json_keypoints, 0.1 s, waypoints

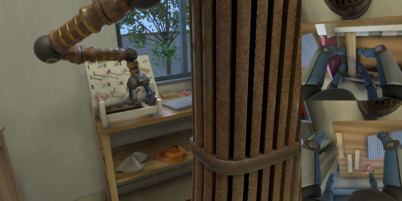R 518 -398 943, 0 0 -100, 73 68 0, 195, tips 0 -110 179, 109 0 179, 0 109 179, -109 0 179. L 519 126 824, -3 -18 -98, -66 74 -12, 60, tips 0 40 178, 40 0 179, 0 -39 178, -40 0 178. Base. Camera -561 496 1144, 90 -34 -26, -38 -92 -8
{"right": {"points": [518.4, -397.9, 1062.7, 439.7, -471.3, 942.5, 596.8, -323.9, 942.8], "thumb": [0.0, -109.7, 178.9], "index": [109.5, 0.0, 178.9], "middle": [0.0, 109.4, 179.0], "ring": [-109.5, 0.0, 179.0]}, "left": {"points": [522.7, 147.7, 942.4, 493.0, 155.5, 819.7, 545.9, 96.8, 829.0], "thumb": [0.0, 39.7, 178.5], "index": [40.0, 0.2, 178.6], "middle": [-0.2, -39.4, 178.4], "ring": [-39.9, -0.1, 178.4]}, "base": [0.0, 0.0, 0.000]}

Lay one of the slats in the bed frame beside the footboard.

{"right": {"points": [518.3, -398.2, 1062.4, 440.8, -472.8, 942.3, 595.9, -323.4, 942.5], "thumb": [0.0, -109.6, 178.9], "index": [109.4, 0.0, 179.0], "ring": [-109.4, 0.0, 179.0]}, "left": {"points": [521.7, 148.5, 942.6, 491.8, 155.9, 819.8, 545.9, 96.3, 829.8], "index": [40.9, 1.0, 179.2], "middle": [-0.1, -39.8, 178.8], "ring": [-40.0, 0.0, 178.3]}, "base": [-0.4, -0.1, 0.000]}
